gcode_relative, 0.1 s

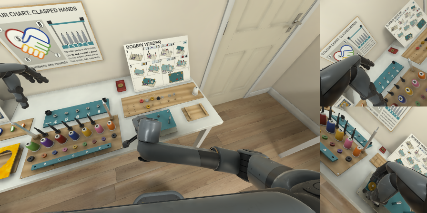R 424 63 68, 0 0 -100, 94 35 0, 28, tips 17 24 123, 26 69 124, 6 69 124, -13 40 67. L 480 401 324, 0 1 -100, -100 -1 0, 96, tips 17 13 122, 29 -106 123, 6 -107 125, -18 -107 121. Base. Head -5 52. Camera 125 -6 645, 61 -5 -79, -9 -100 0

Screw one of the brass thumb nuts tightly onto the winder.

T1 G91 G1 X-0.1 Y-0.7 Z-0.1 A-0.1 B-0.1 C9.3 S22.6
T1 M100 (thumb) 0.0 1.7 0.0
T1 M100 (index) -0.3 -2.8 0.0
T1 M100 (middle) 0.0 -2.8 0.0
M100 (base) -0.1 0.0 0.0
